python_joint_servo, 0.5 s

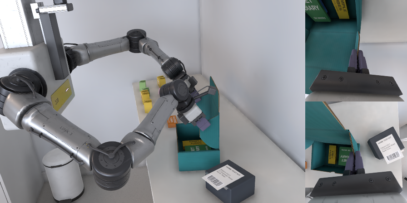R joints 59 30 -58 101 -139 84 45, 619 -126 199, 56 12 -82, 21 -98 0, 3. L joints 96 33 -108 99 59 -55 65, 626 116 199, 56 -15 -82, 26 97 0, 3. Torso joints 346. Base. Camera 494 -984 657, -5 92 -38, 100 1 -10
right.servo_j([1.036, 0.531, -1.008, 1.771, -2.428, 1.463, 0.778])
right.gripper.move(0.003)
left.servo_j([1.667, 0.579, -1.885, 1.734, 1.036, -0.955, 1.128])
left.gripper.move(0.003)
torso.move(0.346)
base.move(0.000, 0.000, 0.000)

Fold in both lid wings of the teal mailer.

right.servo_j([0.991, 0.457, -1.036, 1.829, -2.641, 1.629, 1.088])
right.gripper.move(0.004)
left.servo_j([1.637, 0.511, -1.886, 1.799, 0.875, -1.162, 1.529])
left.gripper.move(0.004)
torso.move(0.347)
